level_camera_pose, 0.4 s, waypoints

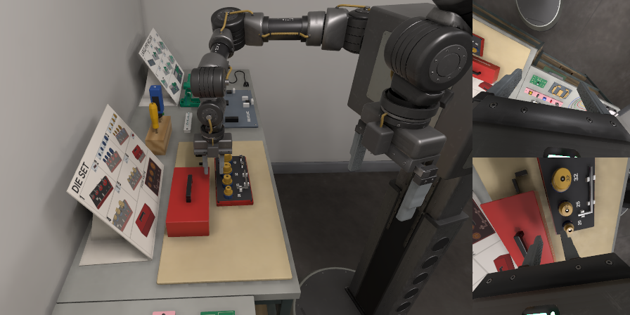R -58 629 796, 0 100 0, 100 0 6, 35. L 229 334 388, 0 100 0, 32 0 -95, 110. Base. Camera 755, 1 59 81, 100 -2 0
R485657449500600500600500506035 L557583347500600500532500405110 B500500500

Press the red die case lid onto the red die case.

R467657438500600500600500505035
